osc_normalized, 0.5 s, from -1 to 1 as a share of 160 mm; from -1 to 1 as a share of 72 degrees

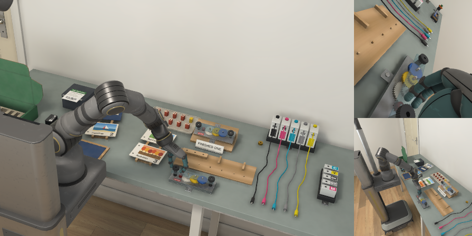R 296 -333 55, 0 1 -100, -14 -99 -1, 30, tips 13 18 105, 20 60 106, 5 61 105. Base. Camera -949 -703 1166, 79 24 -56, 34 -94 7

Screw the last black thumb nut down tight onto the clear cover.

[-0.003, 0.010, -0.013, 0.000, -0.003, 0.742, 0.25, 0.000, 0.000, 0.000, 0.000, 0.000, 0.000, 0.000, 0.000, 0.000, 0.000, 0.000, 0.000]
